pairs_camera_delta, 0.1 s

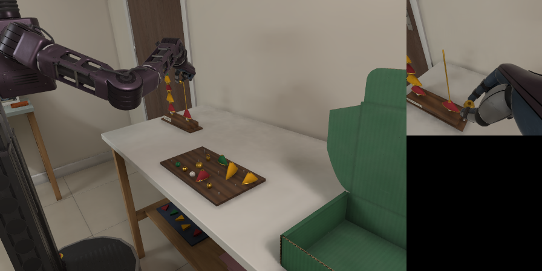R -88 -218 1119, -30 62 73, 77 -30 57, 5, tips 14 26 105, 13 50 106, 6 37 55, -8 35 48, -18 34 44. Base. Camera 458, -9 -92 -38

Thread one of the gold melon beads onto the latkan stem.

position x=+4 y=-47 z=+29 rotation rx=+0.4 ry=+2.4 rz=+0.6 grip=-5 thumb thumb_x=+1 thumb_y=+9 thumb_z=-2 index index_x=+1 index_y=-8 index_z=-2 middle middle_x=+0 middle_y=+0 middle_z=+0 ring ring_x=+0 ring_y=+0 ring_z=+0 little little_x=+0 little_y=+0 little_z=+0 | base forward=+0 left=+0 turn_left=+0.0
